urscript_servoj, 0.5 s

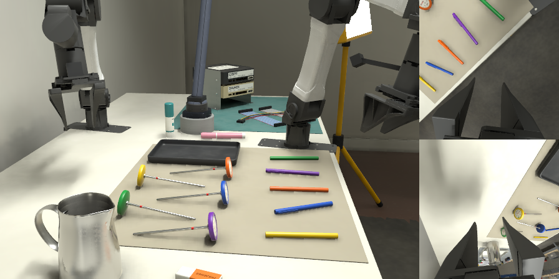R joints 27 22 78 63 84 -13, 416 -112 119, 21 23 -95, -65 76 4, 53. L joints -47 17 88 84 80 -3, 265 476 118, 2 -23 -97, -70 69 -18, 55. Camera 1194 431 367, -91 -30 -30, -31 95 -1
servoj([0.4629, 0.3872, 1.3541, 1.0999, 1.4624, -0.2193]) # right
rq_move(75) # right
servoj([-0.8147, 0.2962, 1.5353, 1.4642, 1.3936, -0.0485]) # left
rq_move(68) # left

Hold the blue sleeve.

servoj([0.5964, 0.4246, 1.3353, 0.9644, 1.4242, -0.3718]) # right
rq_move(109) # right
servoj([-0.7702, 0.3527, 1.4949, 1.4747, 1.2915, 0.3127]) # left
rq_move(99) # left
